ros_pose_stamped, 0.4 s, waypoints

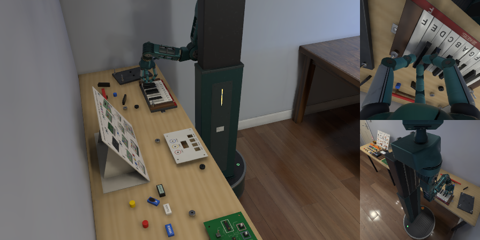R 182 325 71, 6 2 -100, -100 0 -6, 16, tips 0 -19 152, 13 7 151, -13 7 150. Base. Camera -1487 610 954, 79 -22 -58, -30 -95 -3
pose: {position: {x: 0.1815, y: 0.3250, z: 0.0706}, orientation: {x: -0.707, y: 0.706, z: -0.015, w: 0.028}}
gripper: {position: 0.0160}
thumb: {thumb_x: 0.0000, thumb_y: -0.0191, thumb_z: 0.1525}
index: {index_x: 0.0129, index_y: 0.0074, index_z: 0.1509}
middle: {middle_x: -0.0128, middle_y: 0.0074, middle_z: 0.1503}
base: {forward: 0.0000, left: 0.0000, turn_left: 0.000}

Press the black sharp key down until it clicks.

pose: {position: {x: 0.1927, y: 0.3341, z: 0.0666}, orientation: {x: -0.707, y: 0.705, z: -0.041, w: 0.043}}
gripper: {position: 0.0213}
thumb: {thumb_x: 0.0000, thumb_y: -0.0189, thumb_z: 0.1525}
index: {index_x: 0.0158, index_y: 0.0091, index_z: 0.1519}
middle: {middle_x: -0.0161, middle_y: 0.0096, middle_z: 0.1524}
